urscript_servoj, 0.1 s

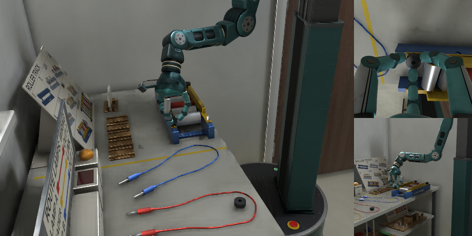R joints -36 10 83 29 -64 130, 383 277 80, 1 0 -100, -19 -98 0, 30, tips 0 -23 151, 20 12 151, -21 12 152. Torso joints 749. Base. Camera 276 1278 603, 8 -88 -46, -100 -7 -5
servoj([-0.6226, 0.1702, 1.4482, 0.5069, -1.1214, 2.2774])
rq_move(203)
set_thumb([0.000, -0.023, 0.151])
set_index([0.020, 0.012, 0.151])
set_middle([-0.021, 0.012, 0.152])
set_torso([0.749])
set_base([0.000, 0.000, 0.0000])

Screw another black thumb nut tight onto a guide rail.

servoj([-0.5752, 0.2614, 1.3313, 0.6739, -1.3993, 1.8038])
rq_move(182)
set_thumb([0.000, -0.029, 0.152])
set_index([0.024, 0.014, 0.152])
set_middle([-0.026, 0.015, 0.152])
set_base([0.000, 0.000, 0.0002])
